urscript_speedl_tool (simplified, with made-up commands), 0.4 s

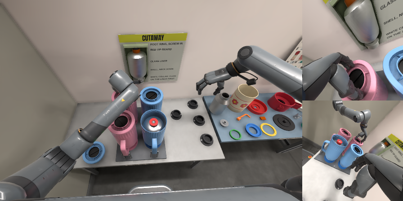R 286 491 435, 0 100 0, -99 0 15, 60, tips 17 8 124, 27 85 125, 6 85 125, -13 40 67. L -154 548 470, 0 100 -1, 46 -1 -89, 75, tips 17 1 123, 27 -90 125, 6 -91 125, -13 -40 67. Base. Camera 869, 0 79 61, 100 0 0

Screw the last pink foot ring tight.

right: speedl(in_tool([0.000, 0.000, 0.000, 0.00, 0.00, 0.00]), a=5)
right: rq_move(95)
right: set_thumb([0.000, 0.000, 0.000])
right: set_index([0.000, 0.000, 0.000])
right: set_middle([0.000, 0.000, 0.000])
right: set_ring([0.000, 0.000, 0.000])
left: speedl(in_tool([-0.001, 0.000, 0.002, 0.00, 0.00, 2.02]), a=5)
left: rq_move(86)
left: set_thumb([0.002, -0.018, 0.000])
left: set_index([0.000, 0.011, 0.001])
left: set_middle([0.000, 0.012, 0.000])
left: set_ring([0.000, 0.001, -0.003])
set_base([0.000, 0.000, 0.000])
